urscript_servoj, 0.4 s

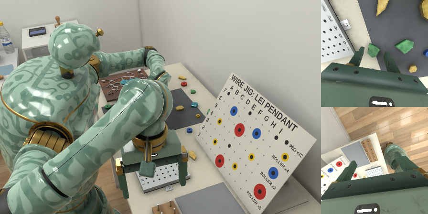R joints 167 68 -117 101 -128 156 -137, 419 -399 314, 0 1 -100, -97 -26 -1, 110. L joints 91 46 -77 132 125 -121 118, 407 164 42, 1 -1 -100, 13 99 -1, 58. Torso joints 191. Base. Camera 473 -843 812, -6 83 -56, 100 3 -5
servoj([2.9183, 1.1882, -2.0427, 1.7649, -2.2424, 2.7151, -2.3958]) # right
rq_move(0) # right
servoj([1.5820, 0.8049, -1.3440, 2.2983, 2.1788, -2.1095, 2.0584]) # left
rq_move(121) # left
set_torso([0.191])
set_base([0.000, 0.000, 0.0000])

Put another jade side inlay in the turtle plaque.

servoj([1.6131, 0.7554, -1.4074, 2.2462, 2.2184, -2.1489, 2.0914]) # left
rq_move(133) # left
